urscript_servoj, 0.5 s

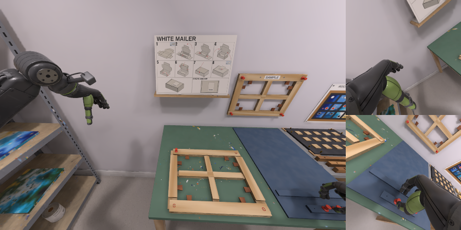R joints 94 110 -109 96 100 -38 -21, 326 -594 70, 1 0 -100, 100 0 1, 26, tips 15 27 124, 23 68 125, 6 68 125, -10 40 66, -22 39 60. L joints 92 63 -59 102 75 -92 34, 502 329 338, 1 0 -100, -100 0 -1, 96, tips 15 12 123, 21 -106 124, 4 -106 125, -13 -107 122, -28 -104 102. Torso joints 400. Base. Camera 110 3 590, 84 4 -54, 5 -100 0
servoj([1.6319, 1.9158, -1.9097, 1.6717, 1.7533, -0.6672, -0.3721]) # right
rq_move(186) # right
set_thumb([0.015, 0.027, 0.124]) # right
set_index([0.023, 0.068, 0.125]) # right
set_middle([0.006, 0.068, 0.125]) # right
set_ring([-0.010, 0.040, 0.066]) # right
set_little([-0.022, 0.039, 0.060]) # right
servoj([1.6134, 1.1064, -1.0347, 1.7839, 1.3117, -1.5992, 0.5991]) # left
rq_move(0) # left
set_thumb([0.015, 0.012, 0.123]) # left
set_index([0.021, -0.106, 0.124]) # left
set_middle([0.004, -0.106, 0.125]) # left
set_ring([-0.013, -0.107, 0.122]) # left
set_little([-0.028, -0.104, 0.102]) # left
set_torso([0.400])
set_base([0.000, 0.000, 0.0000])

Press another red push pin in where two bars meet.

servoj([1.6375, 1.9069, -1.9493, 1.6279, 1.8043, -0.6426, -0.4398]) # right
set_index([0.023, 0.067, 0.125]) # right
set_little([-0.021, 0.039, 0.060]) # right
servoj([1.6120, 1.1076, -1.0353, 1.7854, 1.3112, -1.5978, 0.5996]) # left
set_base([0.000, 0.000, 0.0002])
